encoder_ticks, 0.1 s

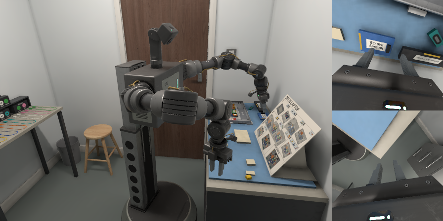R joints 109 37 -117 121 -69 4 103, 454 -258 905, 0 0 -100, 93 -36 0, 31. L joints 102 54 -124 65 -59 11 -60, 595 590 872, 20 6 -98, -27 96 0, 73. Torso joints 697. Base. Camera 597 -988 1509, -41 82 -40, 90 44 -4
3283,2470,714,3426,1264,2098,3216,31,3207,2664,632,2786,1371,2170,1364,73,697,0,0,2048

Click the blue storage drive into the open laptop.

3283,2470,714,3426,1264,2098,3216,31,3204,2664,633,2783,1375,2173,1364,73,697,0,0,2048
